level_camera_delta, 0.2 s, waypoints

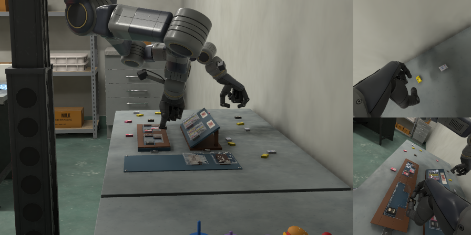R -45 348 1612, -18 98 2, 4 -1 100, 4, tips 18 33 106, 19 59 108, 7 44 65, -10 42 58, -22 41 52. L 215 344 1934, -4 100 -1, -97 -4 -25, 17, tips 17 -25 107, 17 -69 108, 6 -44 74, -10 -40 66, -21 -39 60. Base. Camera 407, 0 19 98, 100 0 0

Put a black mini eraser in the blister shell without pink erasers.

R485518501502489501496t500503498i501495498m500500500r500500500l501499501 L520524510502481497500t500500500m500500500l500500500
